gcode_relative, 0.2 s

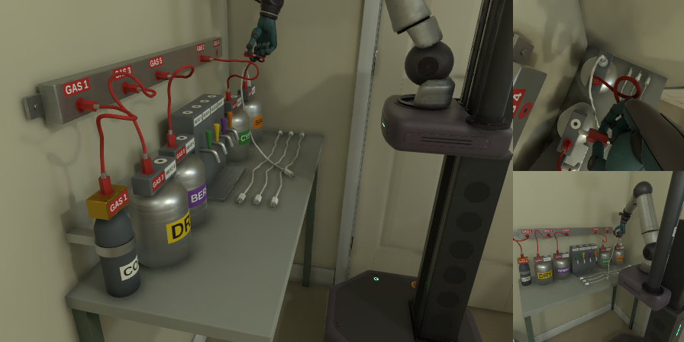R 581 -157 329, 31 68 -66, -4 -69 -72, 1, tips 18 37 105, 18 61 106, 6 45 63, -10 43 56, -22 42 51. Base. Camera 250 1084 508, 22 -88 -41, -97 -24 0

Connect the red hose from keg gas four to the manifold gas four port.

G91 G1 X1.2 Y0.3 Z0.6 A1.5 B-0.3 C-0.8 S0.0
